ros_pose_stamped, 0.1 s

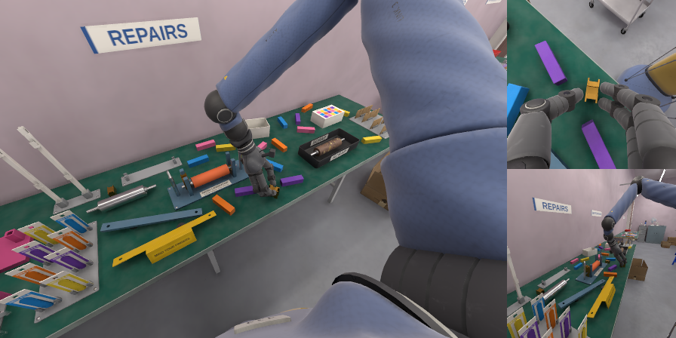R 540 -263 807, -35 -36 -87, -77 64 4, 27, tips 0 -26 176, 15 24 178, -15 24 178. Base. Camera 132 -34 1370, 66 -26 -71, -36 -93 0
pose: {position: {x: 0.5404, y: -0.2633, z: 0.8074}, orientation: {x: 0.415, y: -0.872, z: 0.093, w: 0.243}}
gripper: {position: 0.0271}
thumb: {thumb_x: 0.0000, thumb_y: -0.0258, thumb_z: 0.1763}
index: {index_x: 0.0152, index_y: 0.0239, index_z: 0.1777}
middle: {middle_x: -0.0152, middle_y: 0.0236, middle_z: 0.1781}
base: {forward: 0.0000, left: 0.0000, turn_left: 0.000}

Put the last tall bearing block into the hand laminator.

pose: {position: {x: 0.5402, y: -0.2639, z: 0.8074}, orientation: {x: 0.415, y: -0.872, z: 0.092, w: 0.241}}
gripper: {position: 0.0224}
thumb: {thumb_x: 0.0000, thumb_y: -0.0218, thumb_z: 0.1763}
index: {index_x: 0.0152, index_y: 0.0209, index_z: 0.1777}
middle: {middle_x: -0.0152, middle_y: 0.0196, middle_z: 0.1781}
base: {forward: 0.0000, left: 0.0001, turn_left: 0.000}
